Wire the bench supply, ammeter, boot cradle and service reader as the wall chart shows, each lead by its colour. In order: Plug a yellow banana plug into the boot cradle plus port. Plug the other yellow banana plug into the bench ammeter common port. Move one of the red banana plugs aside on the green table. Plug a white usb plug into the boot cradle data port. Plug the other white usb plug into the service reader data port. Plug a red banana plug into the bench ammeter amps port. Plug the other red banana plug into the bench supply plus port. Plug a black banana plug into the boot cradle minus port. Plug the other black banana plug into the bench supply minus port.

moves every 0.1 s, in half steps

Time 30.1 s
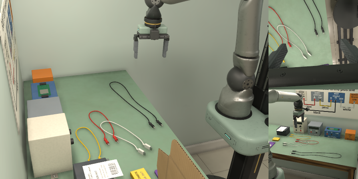C529 R519612528499600498597501523110e609540533

hold
B500496500
B500484500
B500469500
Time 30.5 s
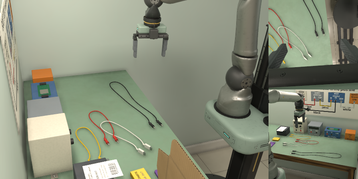C529 R518612532499600499597501523110e608540535

B500456500
B500448500
B500444500
B500445500
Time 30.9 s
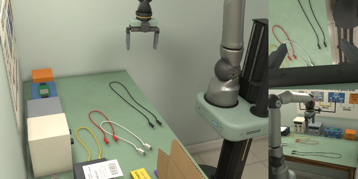C529 R510612554499600498597501523110e601540555

B500450499
B500460499
B500473500
B500488500
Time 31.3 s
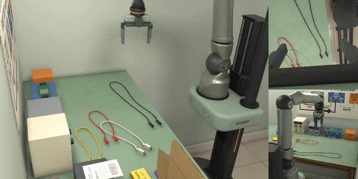C529 R505612569499600498597501523110e595540573

hold
hold
hold
hold
hold
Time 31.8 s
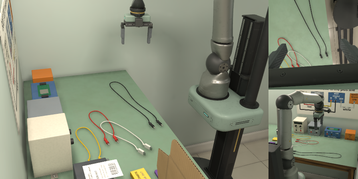C529 R505612569499600498597501523110e595540573

R496502491502492501460
R493506478502480501460
R488512460504464501460
R483516446507450504460
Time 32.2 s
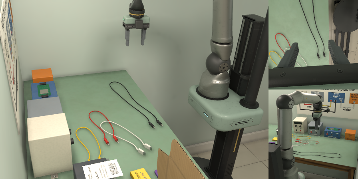C529 R503614564499600500593501537061e593540572

R479518437509440504464
R480518433507436504500
R479520430507436506500
R477520430506436508500
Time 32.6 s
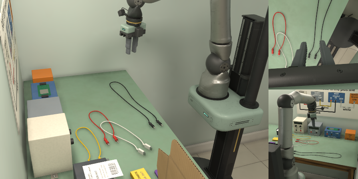C529 R499618549494600504565501576025e589541569

R477520430504436507500
R477522430504438507500
R480522428504438509500
R478524428502436509500
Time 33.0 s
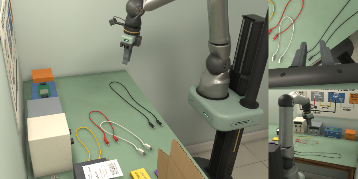C529 R494623533486599503522500598025e584542565

R478528428500436508500
R476530425499436510500
R479532424497436510500
R479534424497436510500
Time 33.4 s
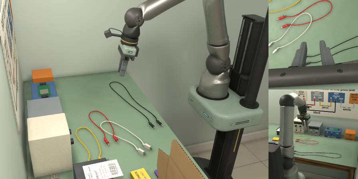C529 R490629517480598494472500596025e577544561

R479538424496436509500
R481540423494436507500
R479544424494438507500
R479548424494438509500
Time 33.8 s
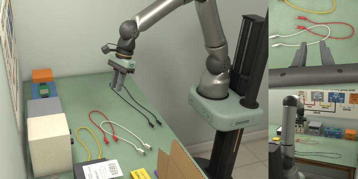C529 R486637502480596482435501576025e567549557

R481548423492436506500
R483550423492436506500
R483554423491436504500
R485552422491436502500
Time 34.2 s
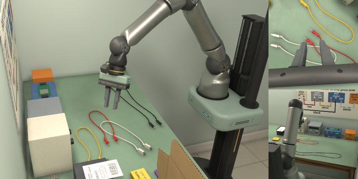C529 R482650482490594468405500530025e552558554

R483554423491436502500
R485554424489436501500
R484554426490440499500
R486552428492446500500
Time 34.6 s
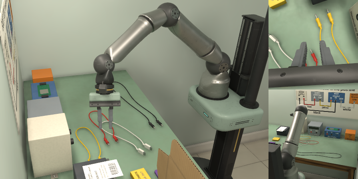C529 R479661465508592461402501482025e534576549

R488546435494458500500
R489540447494472498500
R491528464496484499500
R495516478498492499500
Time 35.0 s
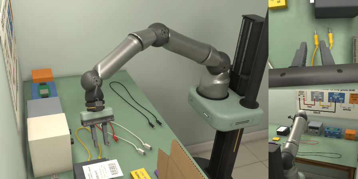C529 R477670453518590460409500459025e526593540

R499506489
hold
hold
hold
hold
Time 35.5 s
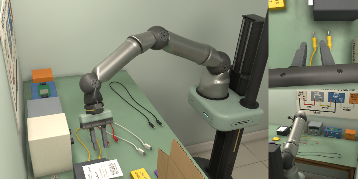C529 R476671452519590460409500458025e526595539

R501506498
R501514496
R500524494
R500530494499500502500
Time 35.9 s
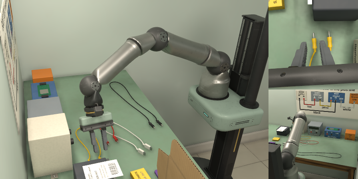C529 R476674451519590460409500458025e525597538

R502528494
R501520496
hold
hold
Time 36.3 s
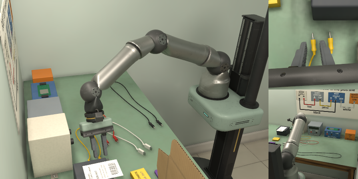C529 R477679450518590460409500458025e525599537

hold
R500500500
hold
R499506502
R499512502
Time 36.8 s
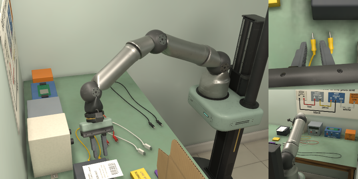C529 R477679451518590460409499458025e525599537

R499522504
R497526505
R497520503
R499512502
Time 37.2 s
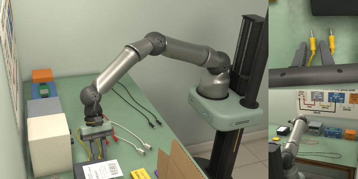C529 R476683451518590460409500458025e524601538

hold
R500502500
hold
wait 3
R500500500500498500474
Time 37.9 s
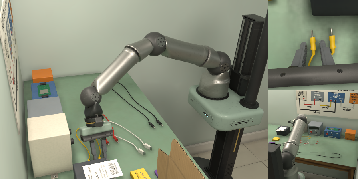C529 R476684451518590460409499458025e523601538

hold
hold
hold
R500494500500502500500
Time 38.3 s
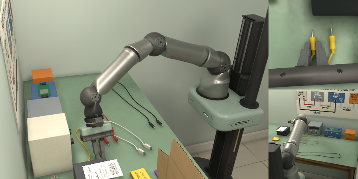C529 R476684451518590460410500457010e523601537

R502484501
R505468503500504500500
R509450506501508498500
R505444526500516500500
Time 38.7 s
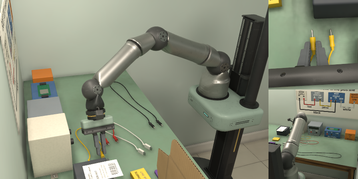C529 R477677452517590459408500461010e525596539

R503454559500526500500
R499470589501532498500
R498486603501536498500
R496496609500538500500
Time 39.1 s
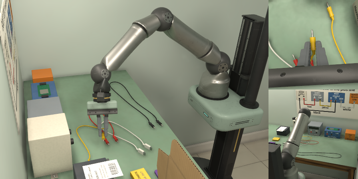C529 R477670472505590456401500487010e530579553

R496496611500536500500
R496496611501536498500
R494496610500536500500
R494496610500536500500
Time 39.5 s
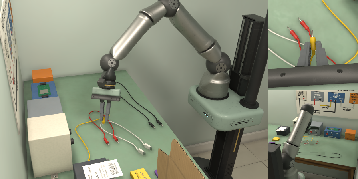C529 R475670494494590456401500512010e538568567

R495496612500538500500
R495496612501538498500
R493496612502536499500
R490498609502538501500
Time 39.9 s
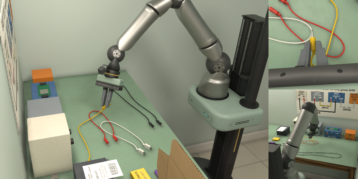C529 R473669521481590460410500543010e546560577

R488496609500538500500
R486496608500540500500
R480498606500542500500
R469500601500544500500
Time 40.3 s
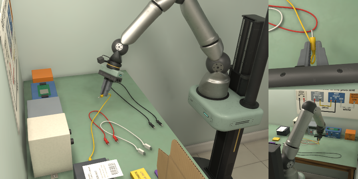C529 R470668542471590467425500566010e552556583

R452502595500548500500
R435502559502546501500
R422504506502536501500
R416508467502524501500
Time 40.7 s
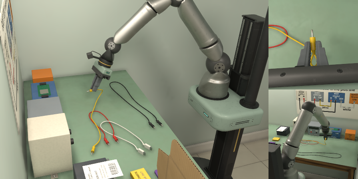C529 R454669554461590479452500588010e548559579

R418508451500518500500
R423510447499514502500
R430512451501512502500
R439514463502510501500
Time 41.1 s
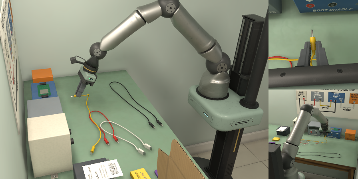C529 R438671543459590483462500592010e537568566

R447518472500506500500
R459518483499504502500
R472512488
R485504494
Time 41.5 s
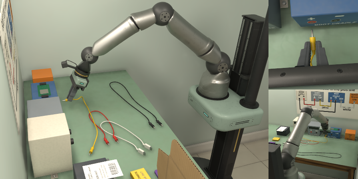C529 R430674539458590485464499593010e531575561

hold
hold
hold
hold
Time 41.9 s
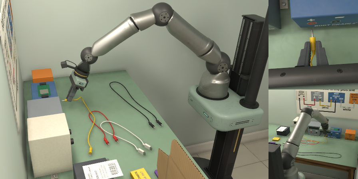C529 R429674539458590485464499593010e531576561

hold
hold
hold
hold
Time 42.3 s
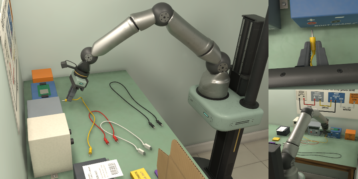C529 R429674539458590484464499593010e531576561

hold
R496504499498502499500
R494506498
hold
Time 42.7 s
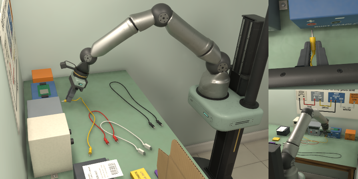C529 R429675539458590484465500594010e530577561

hold
hold
hold
R498500499
R494502498500502500500
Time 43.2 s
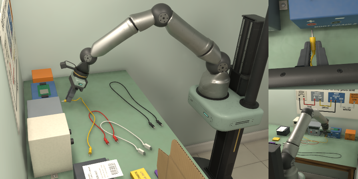C529 R428675539458589484465500594010e530577561

R491504496
R489502495
R490500497
R491500496
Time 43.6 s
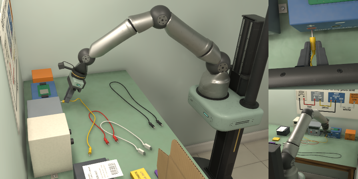C529 R427676538458590485466500594010e529579560

R489498495
R489500495
R488500497
R487500494
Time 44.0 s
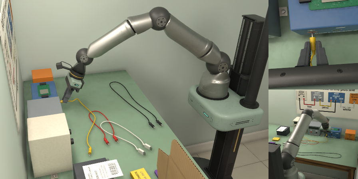C529 R425675538459590485466500594010e528581559

R485500494
R487500494
R483500493
R481500493
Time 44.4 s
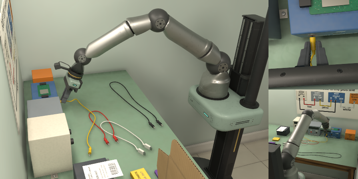C529 R423675537460590485466500594010e527582559

R477500492
R479500492
R475500491
R496502499499500504500
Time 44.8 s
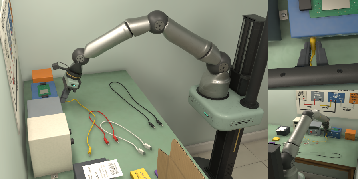C529 R422675537461591485466501594010e526584558

hold
hold
hold
hold
hold
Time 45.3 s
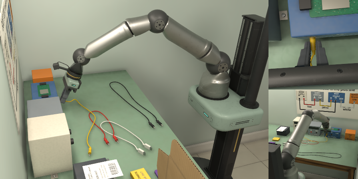C529 R422675537460590485466500594010e526583559

R499500498499500504500
R501500498
hold
R501500498499500502500
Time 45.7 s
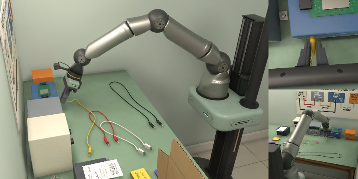C529 R422676537458590485466500594010e527583559

hold
hold
R500498500500500500516
hold
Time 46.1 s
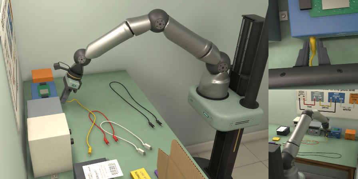C529 R422675537458590485466500594026e527582558

hold
hold
R502500501
R508494502500496500500
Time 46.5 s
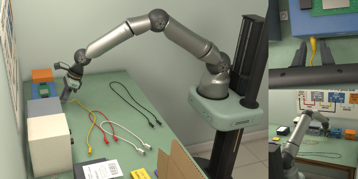C529 R423675537458590485466500594026e527582558

R514486504500492500500
R528472505499486502500
R540460498499478502500
R548458473498468501500
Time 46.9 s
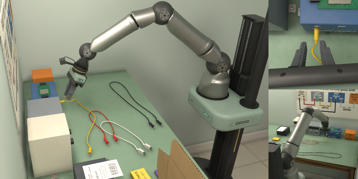C529 R429668537459589479453499588026e531575563

R551466439498462499500
R550474414499460502500
R545480400499460502500
R544488398498458501500
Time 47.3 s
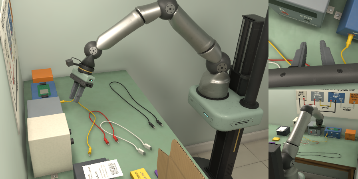C529 R441663517467588467429499570026e536570565

R544492398498456501500
R545496400498458501500
R546502396498456499500
R547508399498456499500
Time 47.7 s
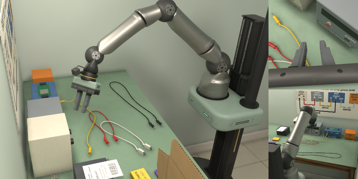C529 R451663495479587456409500542026e534572562

R547512401496456501500
R546514403496456501500
R542518410498458499500
R536524427498466499500
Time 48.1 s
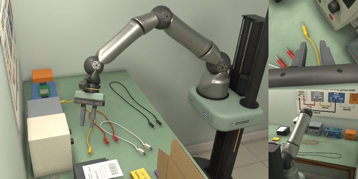C529 R460666477493587451401500515026e530578557

R529528444498474499500
R520524464498484499500
R514518479498492499500
R506508493
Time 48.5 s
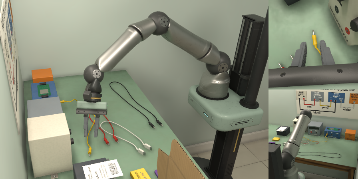C529 R466671468500586449400500501026e527584553

R500502500500498500500
R500500500
hold
R500502500500502500497
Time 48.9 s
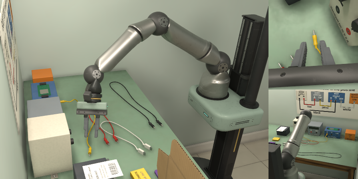C529 R466671468500586449400500500026e527584553

R499510498502504501497
R498522493506506502500
R495536488510512501500
R495546486513514499500
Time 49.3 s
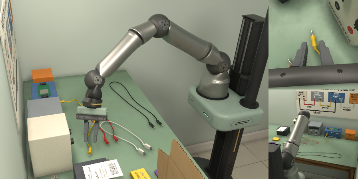C529 R465676466497588453400500505023e527585549

R497546489509510498500
R498538491
R499526498502502501500
R501512498
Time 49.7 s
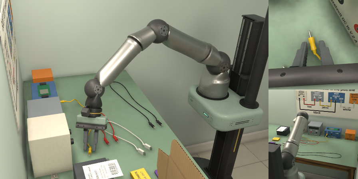C529 R465684464496590457401500510023e526590544

hold
R500502500
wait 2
R500500500500500500477
hold
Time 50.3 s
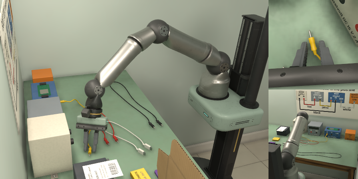C529 R465685464496590457401500510014e526590544

hold
hold
hold
R504492501500502500500
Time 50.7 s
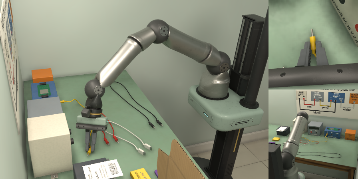C529 R465685464496590457401500510010e526590544

R509482504500506500500
R515466506500510500500
R520454511500516500500
R515446531500526500500
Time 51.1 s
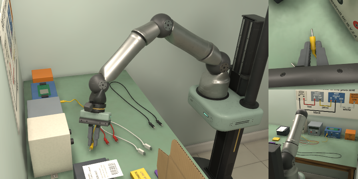C529 R467679465493590457401500516010e531582545

R502446554500536500500
R482462578500544500500
R465478592502550499500
R458492598501554498500
